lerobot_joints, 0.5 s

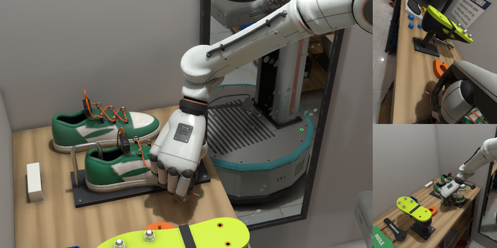R joints 30 27 103 -116 -71 77, 574 -139 27, 4 -2 -100, 42 91 0, 0, tips 24 56 155, 26 75 157, 9 62 97, -14 58 87, -31 57 78. Torso joints 495. Base. Camera 624 727 918, -5 -78 -62, -100 6 0
{"j1.pos": 29.6, "j2.pos": 27.2, "j3.pos": 102.7, "j4.pos": -116.2, "j5.pos": -70.7, "j6.pos": 77.4, "grip.pos": 0, "thumb_x.pos": 24.3, "thumb_y.pos": 56.5, "thumb_z.pos": 154.9, "index_x.pos": 26.5, "index_y.pos": 74.5, "index_z.pos": 156.8, "middle_x.pos": 9.4, "middle_y.pos": 62.2, "middle_z.pos": 97.2, "ring_x.pos": -13.7, "ring_y.pos": 58.3, "ring_z.pos": 86.5, "little_x.pos": -30.5, "little_y.pos": 57.1, "little_z.pos": 78.0, "t1.pos": 495.3, "forward.pos": 0.0, "left.pos": 0.0, "turn_left.pos": 0.0}

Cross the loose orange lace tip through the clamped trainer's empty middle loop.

{"j1.pos": 26.9, "j2.pos": 25.3, "j3.pos": 98.1, "j4.pos": -121.6, "j5.pos": -82.2, "j6.pos": 60.7, "grip.pos": 0, "thumb_x.pos": 26.2, "thumb_y.pos": 69.0, "thumb_z.pos": 148.4, "index_x.pos": 29.5, "index_y.pos": 63.0, "index_z.pos": 150.3, "middle_x.pos": 9.4, "middle_y.pos": 62.2, "middle_z.pos": 94.9, "ring_x.pos": -14.6, "ring_y.pos": 59.1, "ring_z.pos": 84.6, "little_x.pos": -29.6, "little_y.pos": 57.6, "little_z.pos": 76.7, "t1.pos": 495.3, "forward.pos": 0.0, "left.pos": 0.0, "turn_left.pos": 0.0}
